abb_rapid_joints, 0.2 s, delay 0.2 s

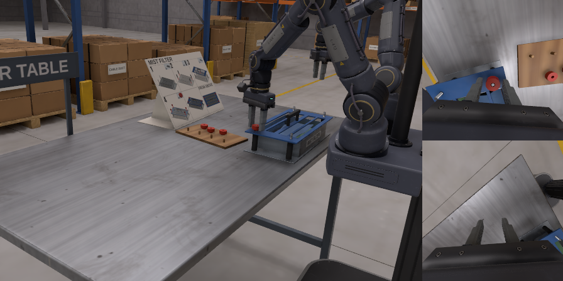R joints 10 10 -15 98 -17 65 -73, 390 -414 193, 0 0 -100, -82 57 0, 39. L joints 2 24 8 115 -31 48 -83, 402 199 95, 0 -1 -100, 93 -36 0, 42. Torso joints 540. Base. Camera -144 1409 491, 49 -81 -33, -85 -53 5
T_ROB_R: MoveAbsJ [9.9,10.4,-14.9,97.8,-17.5,64.7,-73.0], vmax, fine, tool0;
T_ROB_R: g_MoveTo 38.7;
T_ROB_L: MoveAbsJ [2.0,24.2,7.9,115.0,-31.4,47.6,-83.2], vmax, fine, tool0;
T_ROB_L: g_MoveTo 42.2;
Set_torso [540.0];
Set_base [0.0,0.0,0.0];

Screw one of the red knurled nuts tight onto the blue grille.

T_ROB_L: MoveAbsJ [-7.9,24.0,-4.0,115.3,-26.0,44.9,-30.7], vmax, fine, tool0;
Set_base [-0.1,0.0,0.0];
